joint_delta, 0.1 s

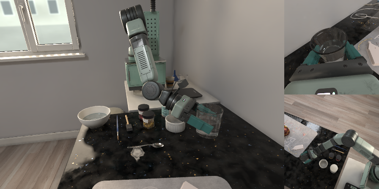R joints 12 71 15 80 105 45 24, 680 112 127, 59 73 -35, 77 -63 0, 79. Camera 1116 -165 416, -93 12 -36, 14 99 -4

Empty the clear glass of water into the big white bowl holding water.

R552474487549478535491490
